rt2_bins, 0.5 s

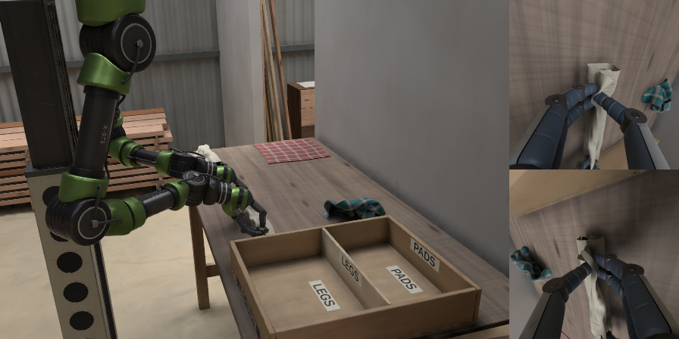R 397 -118 54, 54 -2 -84, -84 3 -54, 0, tips 0 -6 147, 12 6 148, -12 6 148. L 389 66 55, 52 0 -85, 85 0 52, 0, tips 0 7 147, 12 -5 148, -12 -4 148. Base. Camera 96 -1283 685, 23 91 -35, 96 -26 -4

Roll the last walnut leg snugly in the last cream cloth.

0 123 128 123 127 126 128 255 128 128 128 128 128 128 128 128 128 121 128 121 128 126 128 255 128 128 128 128 128 128 128 128 128 128 128 128
